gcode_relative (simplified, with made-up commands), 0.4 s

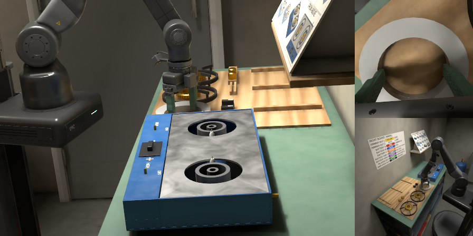R 436 112 853, -1 0 -100, 29 96 0, 91. Base. Camera 1037 -1394 1416, -36 87 -34, 93 35 -8

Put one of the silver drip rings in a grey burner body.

G91 G1 X0.7 Y-1.2 Z13.2 A0.0 B0.0 C0.0 S110.0
